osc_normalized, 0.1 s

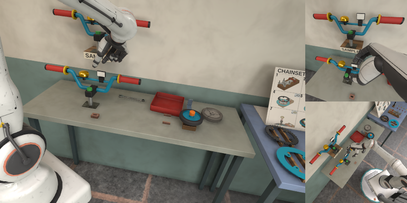R 541 228 1074, -18 53 -83, 93 36 3, 49, tips 21 31 177, 33 101 178, 9 102 178, -14 57 94, -30 56 84. Base. Camera -28 -403 1377, 74 42 -52, 54 -83 10

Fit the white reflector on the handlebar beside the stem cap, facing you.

[-0.006, -0.002, 0.000, 0.000, 0.000, 0.000, 0.28, 0.000, 0.000, 0.000, 0.000, 0.000, 0.000, 0.000, 0.000, 0.000, 0.000, 0.000, 0.000, 0.000, 0.000, 0.000, 0.000, 0.000, 0.000]
